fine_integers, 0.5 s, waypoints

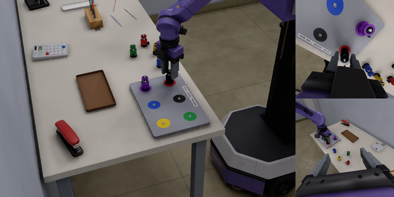R 510 -160 310, 58 59 -55, 79 -59 19, 94. L 580 167 61, 0 0 -100, 43 -90 0, 38. Camera 982 1301 946, -20 -74 -64, -95 30 -5
50959,-15996,30986,-22271,-12626,-13182,9400,58002,16700,6054,30625,6893,37,3793

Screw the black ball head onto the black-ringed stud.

50957,-16003,30983,-22276,-12627,-13182,9400,57977,16759,6038,28765,-12549,3,3793
